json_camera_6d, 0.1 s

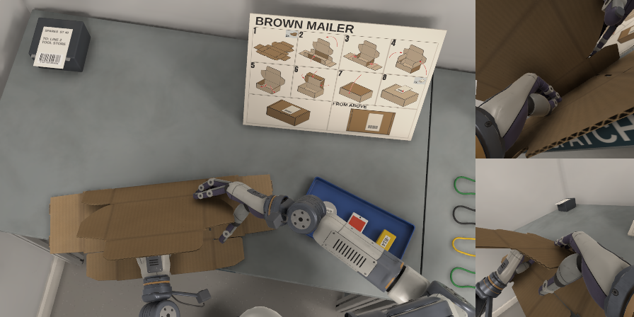R -61 128 1202, -76 51 41, -49 -86 17, 96, tips 15 -12 123, 21 102 126, 4 106 125, -13 108 121, -27 102 103. L -184 148 1263, -10 -59 80, 7 80 60, 0, tips 14 -54 119, 22 -52 126, 3 -54 126, -13 -50 122, -28 -49 109. Camera 1245, -1 -33 -94
{"right": {"position": [-0.061, 0.128, 1.202], "rotation": [-0.436, 0.070, -0.897, -0.487, -0.857, 0.169], "gripper": 0.096, "thumb": [0.015, -0.012, 0.123], "index": [0.021, 0.102, 0.126], "middle": [0.004, 0.106, 0.125], "ring": [-0.013, 0.108, 0.121], "little": [-0.027, 0.102, 0.103]}, "left": {"position": [-0.184, 0.148, 1.263], "rotation": [0.992, -0.117, 0.039, 0.071, 0.798, 0.599], "gripper": 0.000, "thumb": [0.014, -0.054, 0.119], "index": [0.022, -0.052, 0.126], "middle": [0.003, -0.054, 0.126], "ring": [-0.013, -0.050, 0.122], "little": [-0.028, -0.049, 0.109]}}

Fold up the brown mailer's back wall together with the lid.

{"right": {"position": [-0.064, 0.101, 1.192], "rotation": [-0.429, -0.160, -0.889, -0.484, -0.790, 0.376], "gripper": 0.096, "thumb": [0.016, -0.012, 0.123], "index": [0.021, 0.106, 0.124], "middle": [0.004, 0.106, 0.125], "ring": [-0.013, 0.103, 0.122], "little": [-0.028, 0.105, 0.101]}, "left": {"position": [-0.184, 0.150, 1.273], "rotation": [0.993, -0.115, 0.031, 0.076, 0.810, 0.582], "gripper": 0.000, "thumb": [0.016, -0.047, 0.122], "index": [0.021, -0.045, 0.123], "middle": [0.004, -0.048, 0.124], "ring": [-0.012, -0.047, 0.121], "little": [-0.028, -0.049, 0.109]}}
